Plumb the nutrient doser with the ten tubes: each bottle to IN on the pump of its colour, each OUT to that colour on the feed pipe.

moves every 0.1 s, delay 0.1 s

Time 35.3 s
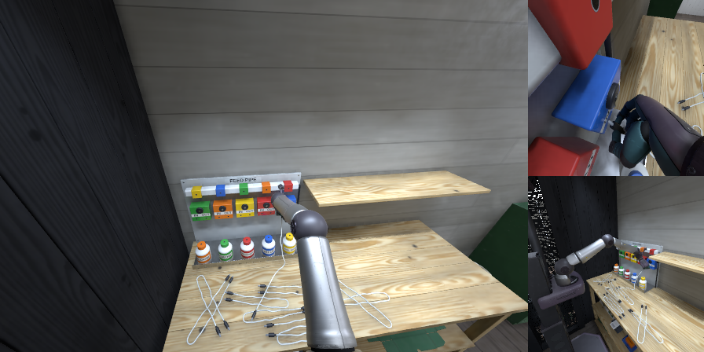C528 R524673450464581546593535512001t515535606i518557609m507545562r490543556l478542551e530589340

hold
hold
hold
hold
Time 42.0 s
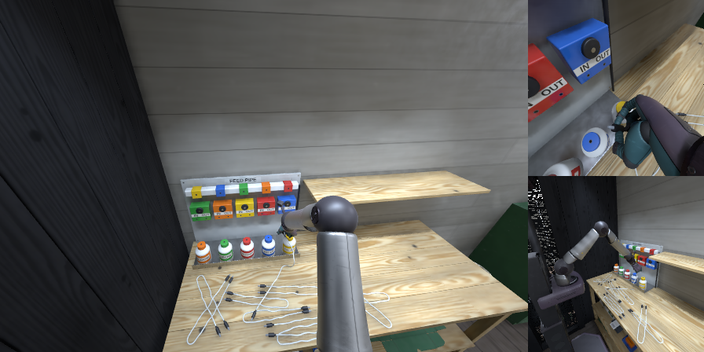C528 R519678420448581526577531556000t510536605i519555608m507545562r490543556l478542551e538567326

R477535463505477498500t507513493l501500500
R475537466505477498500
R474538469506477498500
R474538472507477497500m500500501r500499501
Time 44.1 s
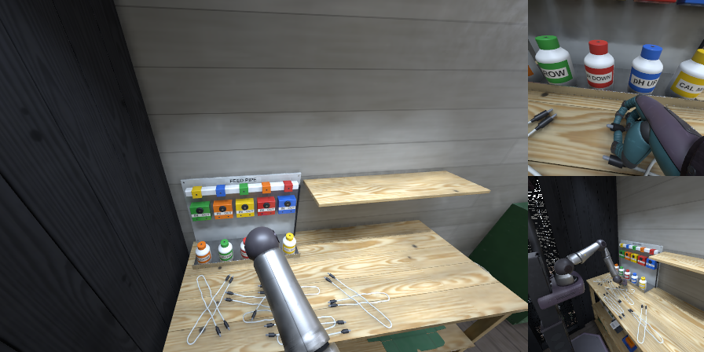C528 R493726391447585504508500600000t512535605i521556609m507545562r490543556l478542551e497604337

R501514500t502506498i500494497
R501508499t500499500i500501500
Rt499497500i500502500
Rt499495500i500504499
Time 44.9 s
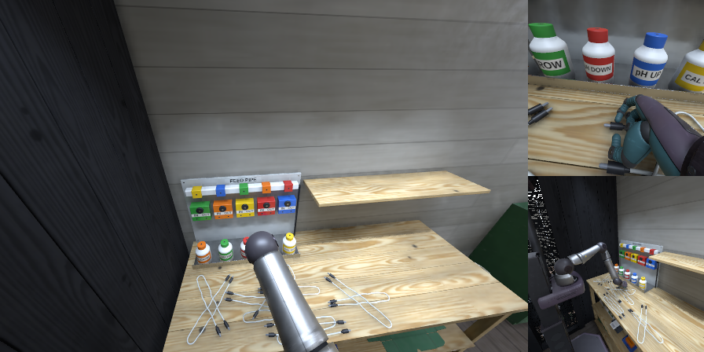C528 R493731391447585504508500600014t514526606i520566608m507544566r490542558l478541553e497607338

R501496499t502500500m500500506r499499506l501500507
R501491500t500503500i499499500r499500507l501500507
R509479499t499504500r499500507
R520468499t500504499r500500502l500500501
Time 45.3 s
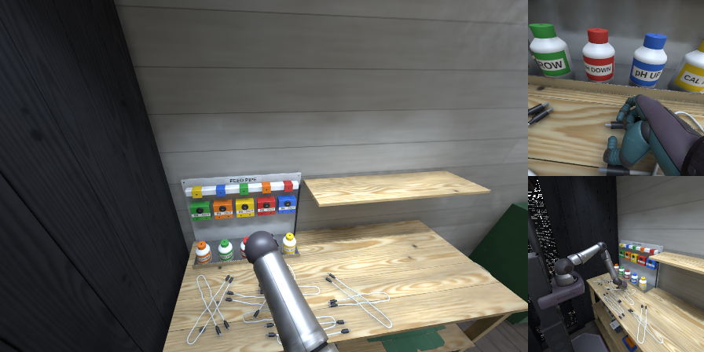C528 R493730391448585504508500600018t518523607i518567607m507544573r490540566l479539561e497607337

R523469498t500503500r500500498l500500499
R516480498m499500501r500500498
Rr500500498l500500498
hold
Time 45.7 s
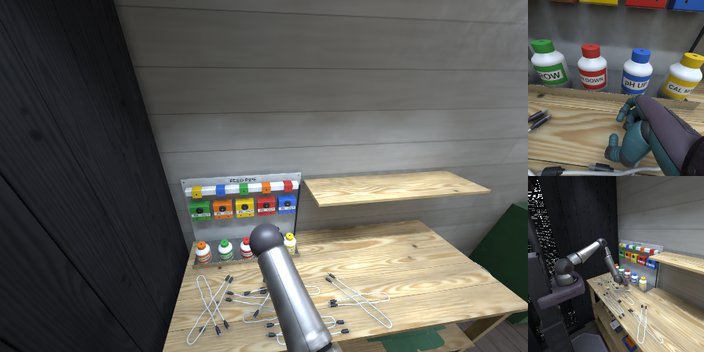C528 R498721391447585504508500600014t517527606i517567608m507544574r490540567l479539562e500598337

Rl500500498
hold
hold
hold
Re496502499
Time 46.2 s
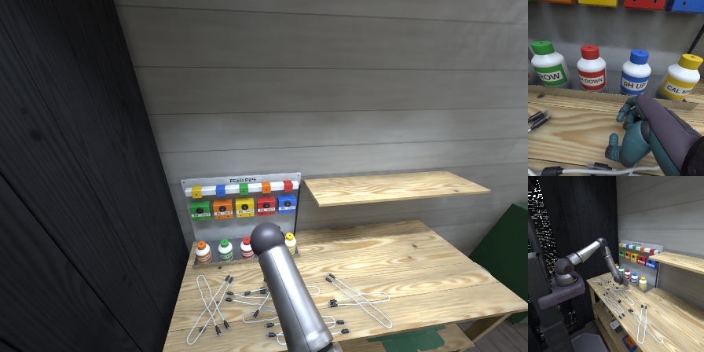C528 R499720391447585504508500600013t517527607i517567608m506544574r490540566l478539560e501598337

R501499500
hold
hold
hold
R494490491500494500500
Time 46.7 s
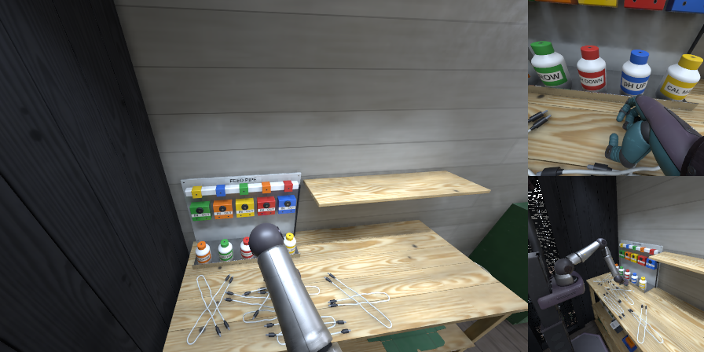C528 R499720391447585504508500600013t517527607i517567608m506544574r490540566l478539560e500598337

R487483482500489500500
R480482473501484500500
R476490469500482500500
R473498467500481500500
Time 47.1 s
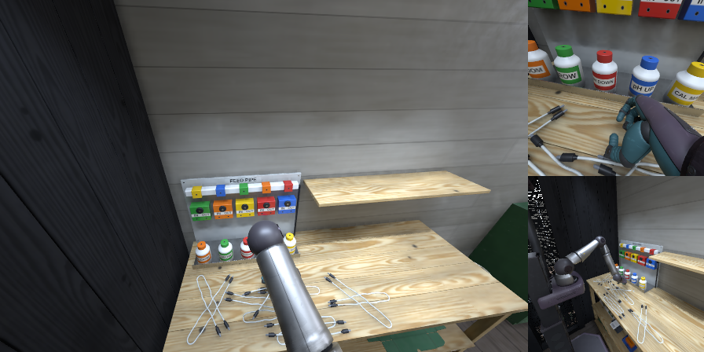C528 R494716385447585498496500600013t517527607i517567608m506544574r490540566l478539560e499594335

R473506468500481500500
R477516471500482501500e489516501
R481524476500483501500
R488521484500488501500
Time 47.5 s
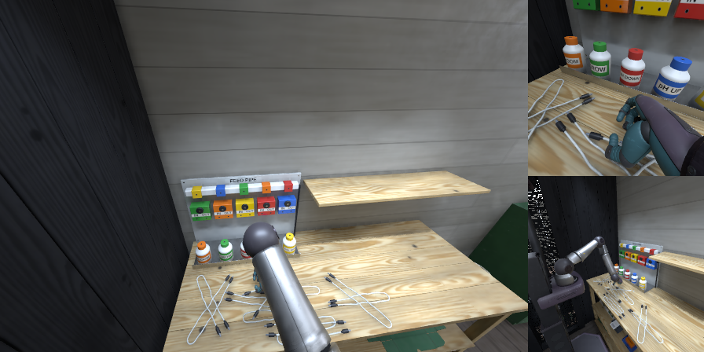C528 R486719374449585486474500597013t517527607i517567608m506544574r490540566l478539560e496595334

R495512492
R499503496500498500500
hold
hold
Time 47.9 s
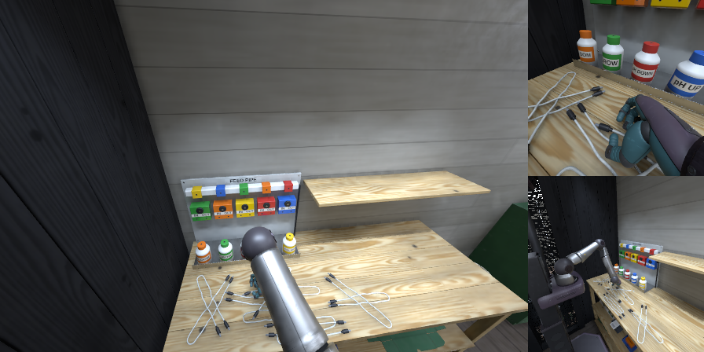C528 R483723371450585482467500594013t517527607i517567608m506544574r490540566l478539560e495600335

R501500500
R496505499501501497500
R486514498503504492500
R480519496504504490500
R484519496503503492500
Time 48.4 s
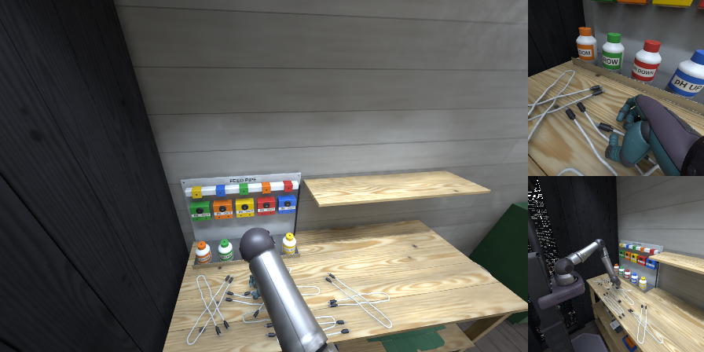C528 R482725371453587484468500595013t517527607i517567608m506544574r490540566l478539560e492601334

R492515497
R498509499
R500505499
hold
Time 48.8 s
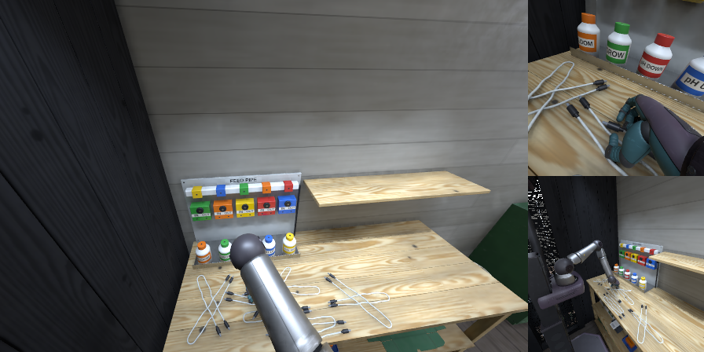C528 R478731371458590487470500595013t518527606i517567608m506544574r490540566l478539560e487604332

hold
Ri500495500
hold
hold
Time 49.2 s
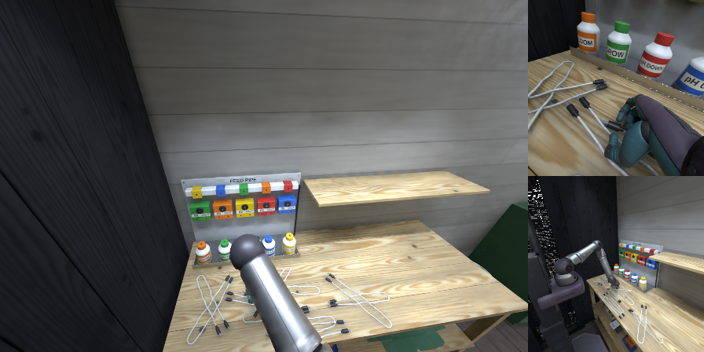C528 R478731371459590487470500596013t518527605i517566608m506544574r490540566l478539560e487604332

Ri501495500
Rt499499501i501495500
Ri501495500
Ri500495500
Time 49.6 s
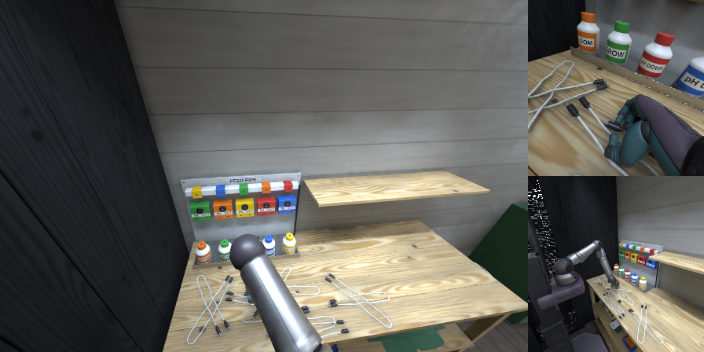C528 R478731371459590487470500596010t518527605i518560608m506544574r490540566l478539560e487604332

Rt499502501i500498499r500500499
Rt500510498i501492495m500500498r500500497l501501498
Rt501518494i503486490m501500497l501500497
Rt501522491i504482488r500500497l501500497
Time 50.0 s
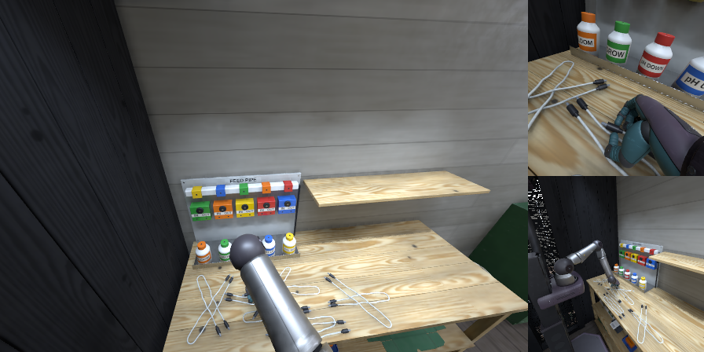C528 R478731371459590487470500596006t518529605i519556607m506544574r490540565l478539560e487604332

Rt502520491i504482488m500500497r500500497l501500497
R500497500t502520490i504481487m500500497r500500497
R500492500t502520489i505480486m500500497r500500497l501501498
R500481500t502520488i505479485m500500497r500501497l500500498e498483494
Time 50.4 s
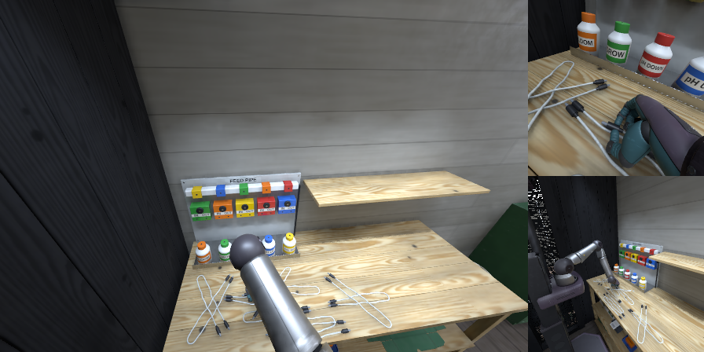C528 R478731371459590487470500596002t519533605i519556608m506544570r490540562l479539556e487604332

R501467499t502520488m500500497l500500498e499471490
R501466498i505478485m500500497r500501497l500500498
R502476498
Rt502520487m500500497r500501498l500501498
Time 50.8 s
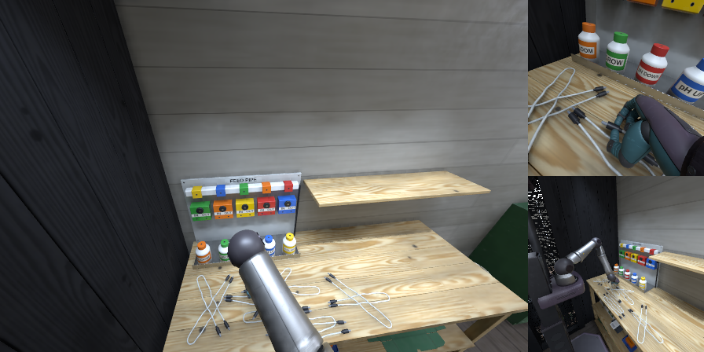C528 R478723371459590487470500596001t519534606i518556608m507544566r490541559l479540553e487596329

R501496500
hold
Ri505479483m500501499r500501499l500501499
R502496499500501500500
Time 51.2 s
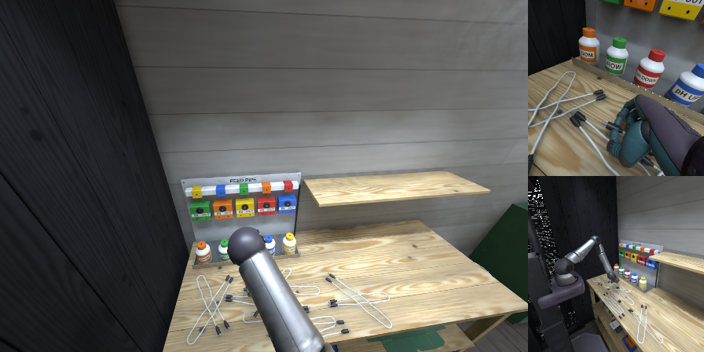C528 R478720371459590487470500596001t519534607i518556609m507544563r490542557l478541552e487594328

R506482501499505500500
R512466504498509501500
R518458507497515502500
R522460511496520502500
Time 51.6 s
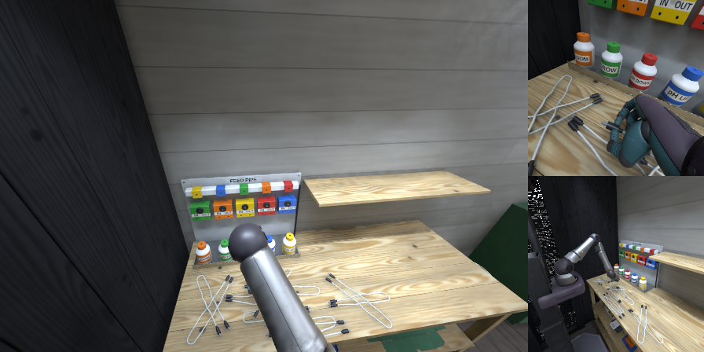C528 R480713372457590489477501597001t519534606i518556609m507545563r490542556l478541551e488589327

R524465514495523503500e514467488
R525469516494524504500e516472490
R526472517494524504500
R527474519494523505500
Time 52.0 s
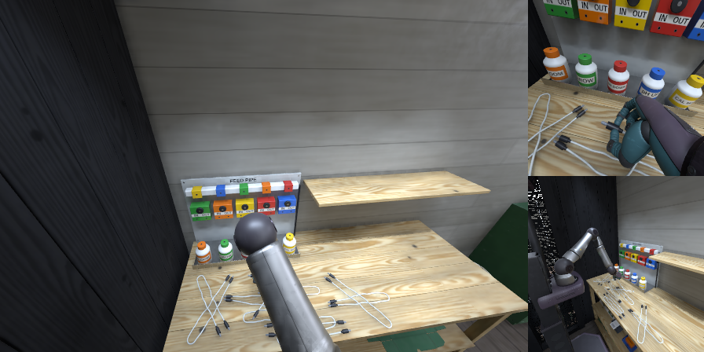C528 R487702377452588495502507600001t519534606i519556609m507545563r490542556l478541551e494577323

R527476520494523505500
R527477521494523505500
R527478522494523506500
R526479522493523507500
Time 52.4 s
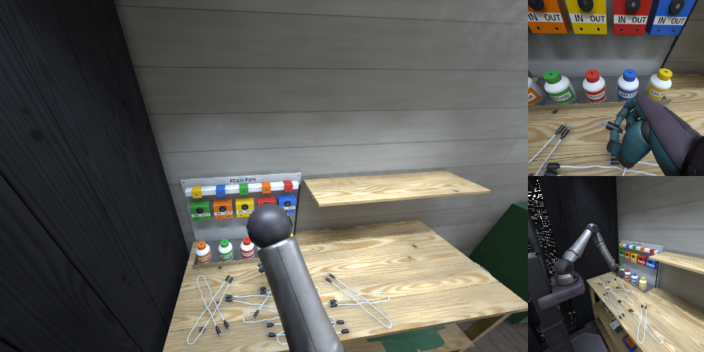C528 R496694384447585503528515595001t519534606i519556609m507545563r490542556l478541551e501569321

R526481523493523507500
R526482523493522507500
R525483524493522508500
R525483524493522509500
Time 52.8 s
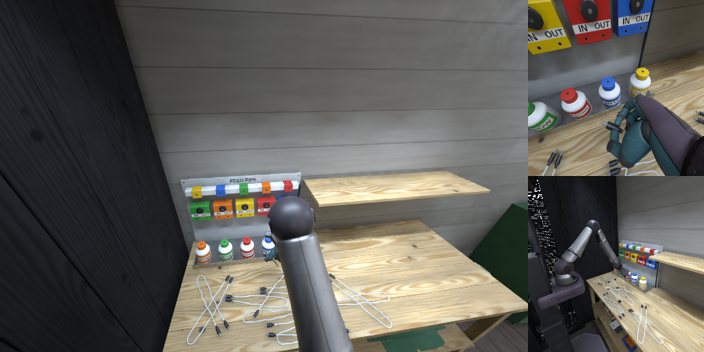C528 R504688392442580511550525583001t519534606i519556609m507545563r490542556l478541551e513564321

R524484525493521509500
R524484526493521510500
R524485527493521510500
R523485528492521511500e573514503
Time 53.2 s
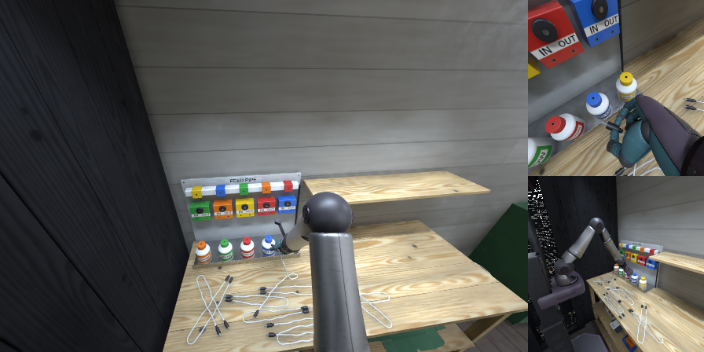C528 R511683401437575520566538565001t519534606i519556609m507545563r490542556l478541551e532562322

R521485529492520512500e565519503
R520485529492520513500e553522504
R519487530492519513500e541523505
R518489530492519513500e531524507
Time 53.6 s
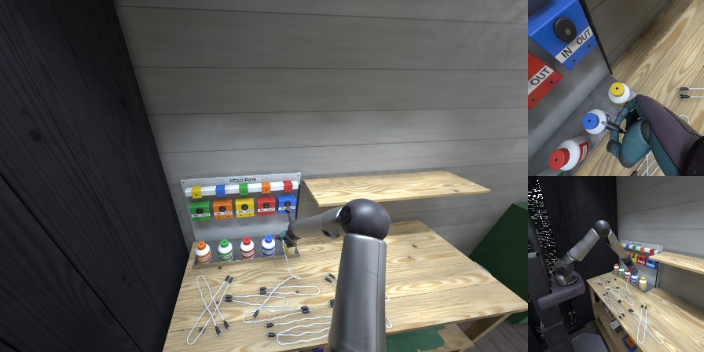C528 R518678412433569529573553544001t519534606i519556609m507545563r490542556l478541551e554567323

R516490532492519514500e525526509
R515491533492519514500e520527511
R513492535492518515500
R510493537493517514500
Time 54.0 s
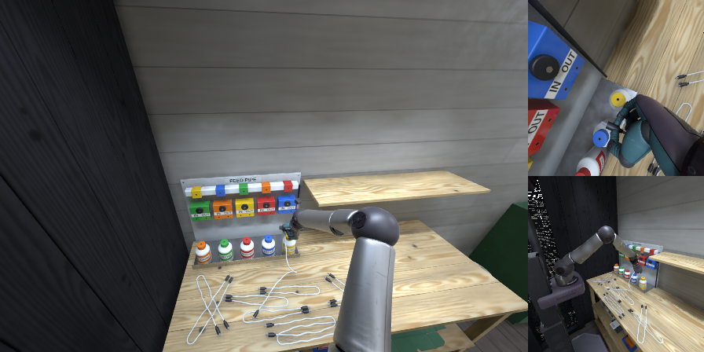C528 R523674423430561538571567522001t518534606i519556609m507545563r490542556l478541551e563575325

R507494547495512511500
R504494553497507507500
R502496541
R501498522
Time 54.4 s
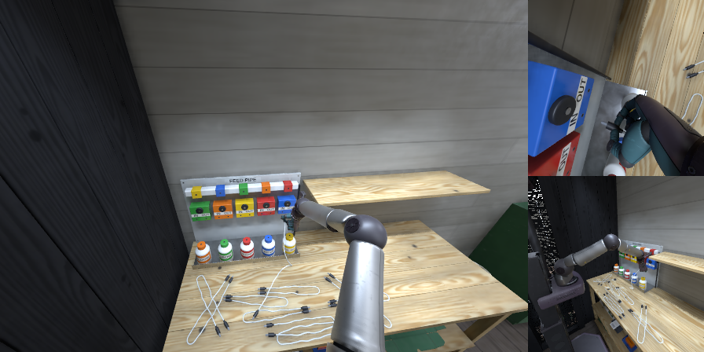C528 R525672439428555543564576509001t518534606i519556609m507545563r490542556l478541551e564587332

hold
hold
hold
hold
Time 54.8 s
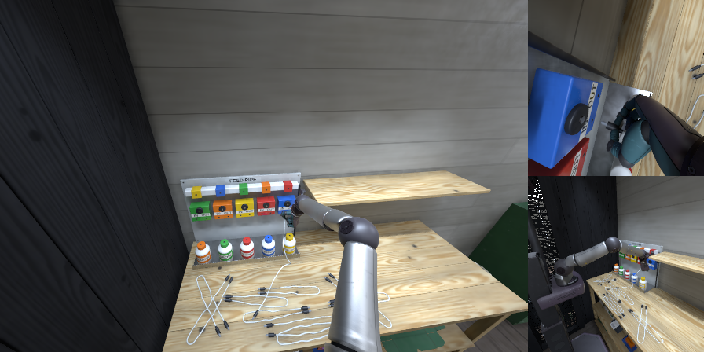C528 R526672443428554544563577508001t518534606i519556609m507545563r490542556l478541551e562591335

hold
hold
hold
R498499503499499500500
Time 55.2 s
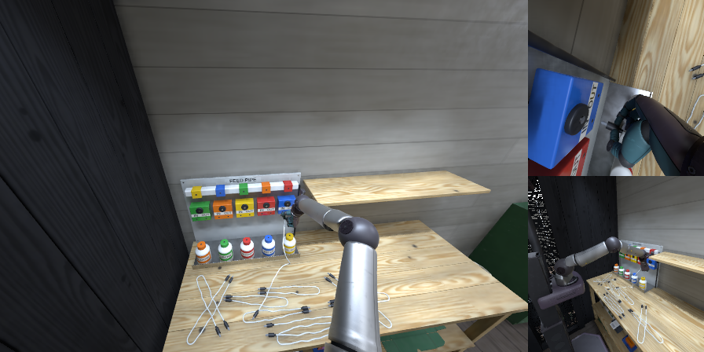C528 R526672443428554544564577508001t518534606i519556609m507545563r490542556l478541551e562591335

R497499507498497500500
R496500510497495500500
R497500510497495499500
R498499508
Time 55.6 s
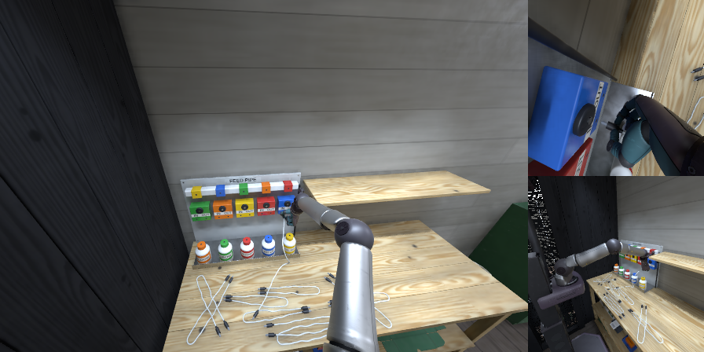C528 R525672445427556540563577509001t518534606i519556609m507545563r490542556l478541551e561594336

R498499506
R499499505500499500500
R500499504
R500498503500500500500
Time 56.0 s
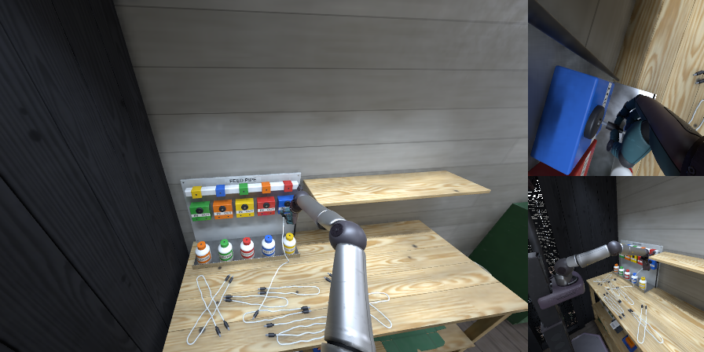C528 R524672448426557537564577509001t518534606i519556609m507545563r490542556l478541551e558598339

R501497502499501500500
R501497502499502500500
R501496502499502500500
R502496503498502500500
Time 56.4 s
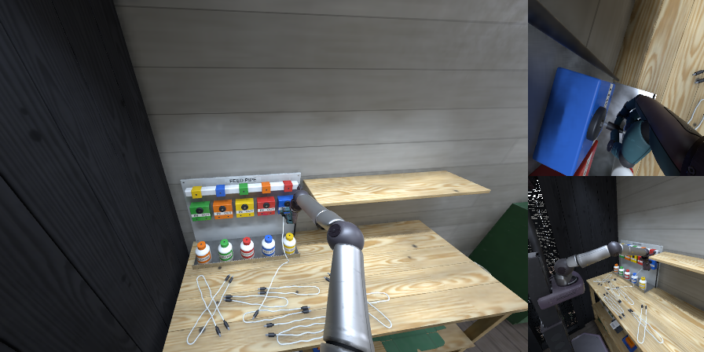C528 R524672449427557537564577508001t518534606i518556609m507545563r490542556l478541551e557599339

R502495503498502500500
R501496503498503500500
R500497504498503499500
R499498503498502499500
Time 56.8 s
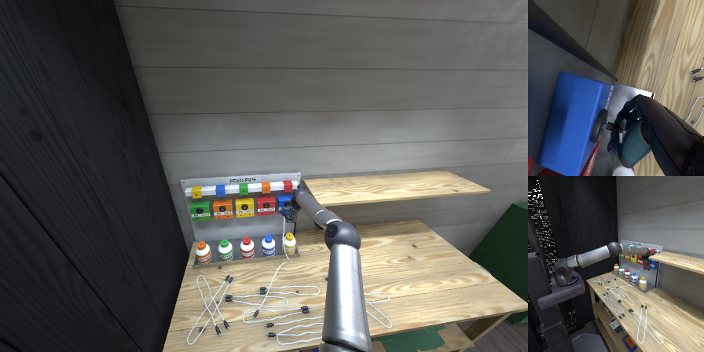C528 R525672449428558537564577504001t517534606i518556609m507545563r490542556l478541551e556600340

R500497504
R500498504499501500500
hold
hold
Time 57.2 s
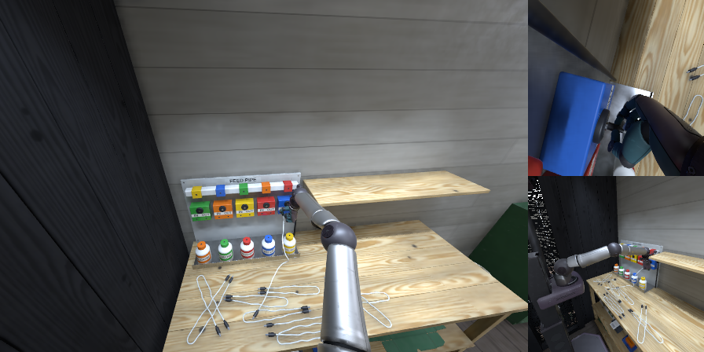C528 R524672450429559537564576501001t517534606i518556609m507545563r490542556l478541551e553602342

hold
hold
hold
R501498501504497500500t506525482i507474477r499501500
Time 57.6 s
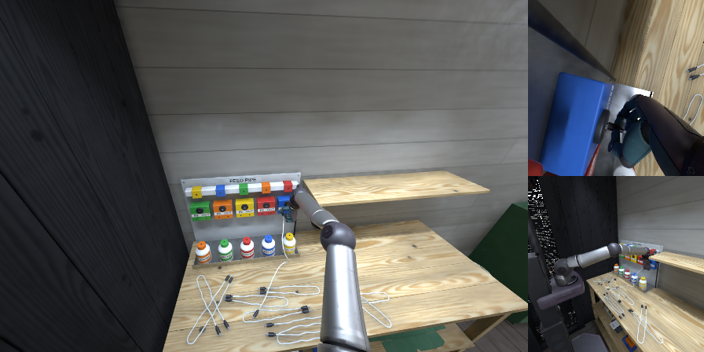C528 R524672450429559537564577501001t517534606i518556609m507545563r490542556l478541551e553602342

R502499500507495501500t506526481i507473476
R502499498510493501500
R503500497510493501500t504521487i505478483
R502499497507494501500t501508496i502491495
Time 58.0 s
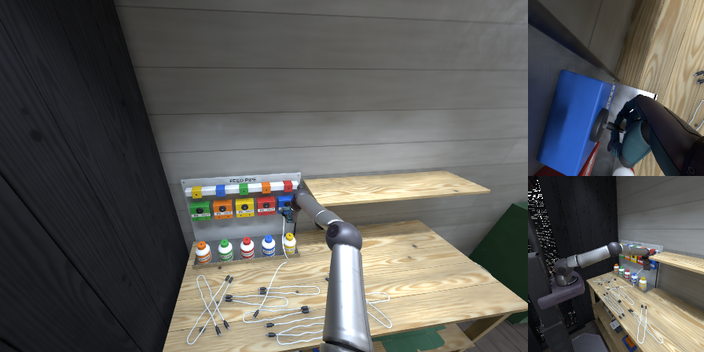C528 R525672449426556537563577510001t518535606i518556609m507545563r489543556l478541551e557600340

Rt499499500i500501500
R501498498t499497500i500503500
Rt499494501i499504499
hold
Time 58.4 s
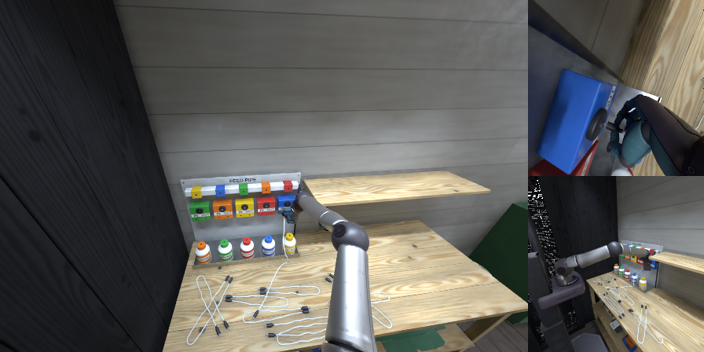C528 R525672449424554537562577516004t517532607i518559609m507545563r489543556l478541551e560599338

Rt500499500
Rt500502499i500503500m500499505r501498503l501499504
R500499498t500503499i500502500m500499506r500499503l500499503
R498499494497503500500m500500506r500498506l501498506e499500500
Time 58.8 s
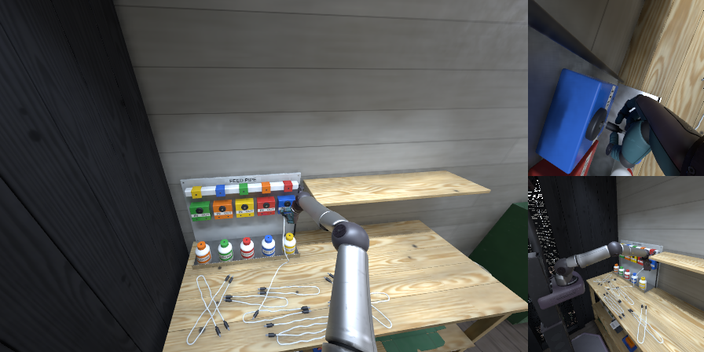C528 R525672449424554537562577516008t517530607i518562609m507544565r490542558l478541553e560599338

R496499490494506499500m500500506l500499503
R495499490494505499500i500500499m500500505l500500503
R496499493m500499504r500500502l500500502
Rr500500502
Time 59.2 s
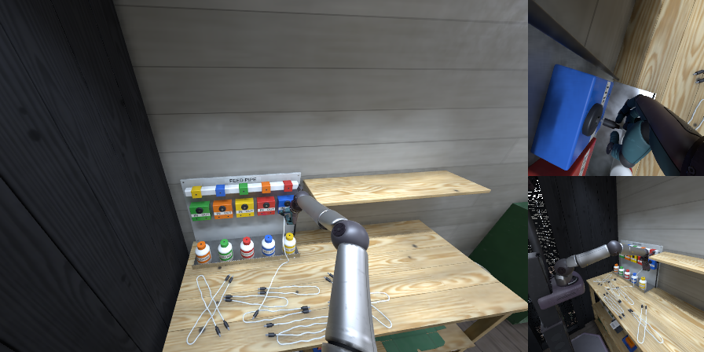C528 R524672447426556538563577509007t517531606i518563608m507544572r490541562l478540557e559597338

Rm500500501r500500502
Rr500500502l501500501
Rt500505500i500495500r500500502l501500501
Rl501500501
hold
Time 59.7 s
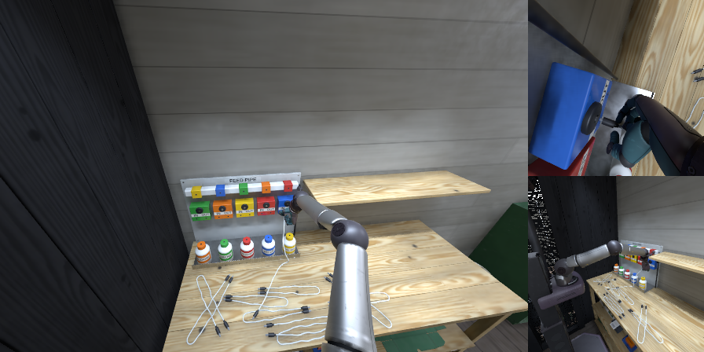C528 R524672446427557537564577508005t517532607i518562608m507543574r490541565l479539559e559597338

Ri500501500
Ri500501500
Rt500496500i500499500
Rt501503496i502491496m500500499r500500499l500500499
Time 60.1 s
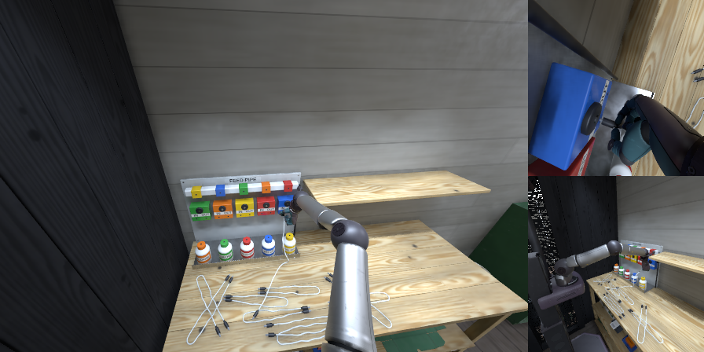C528 R524672446427557537564577508000t517537607i518560608m507544574r490541566l479539559e559597338

Rt502514491i503482490m500500497r500500497l500500497
Rt504524483i506476482
Rt504524483i505477482m500500497r500500497
Rt503520488i504481487m500500497r500500497l501501498
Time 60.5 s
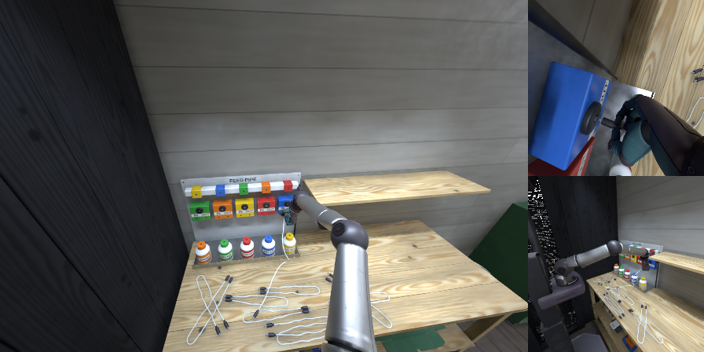C528 R524672446427557537564577508000t518538604i520554606m507544572r490541563l479539557e559597338

Rt503521486i504481486m500500497l501501498
Rt503523485i505478484m500500497r500500497l501501498
Rt504525482i506477481m500500497r500501497l500500498
Ri506476481m500500497l500500498
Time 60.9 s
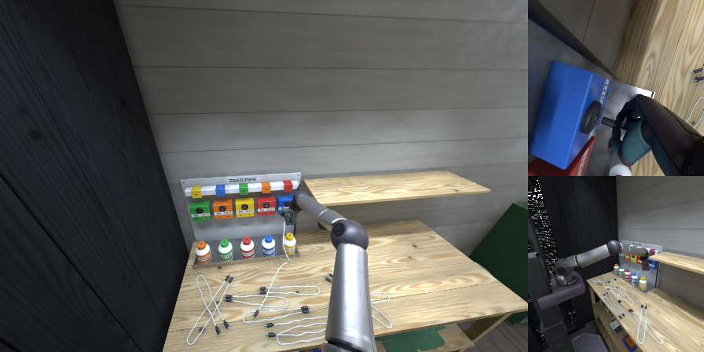C528 R524672446426557537563577508000t518539604i519554606m507544568r490541561l479540555e559597338

Rm500500497r500501497l500500498
Rm500500497l500501498
Rm500500497r500501498
R500499502m500501498l500501499
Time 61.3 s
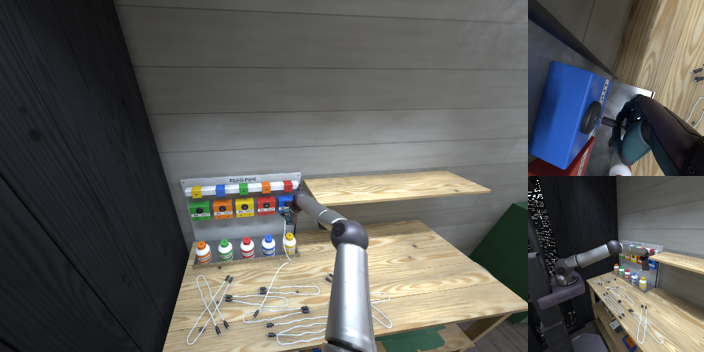C528 R524672446427557537564577508000t518540604i519554606m507545565r490542557l478541552e559597338

R498499503r500501499l500501499
R497499505
R497498506
R497497507
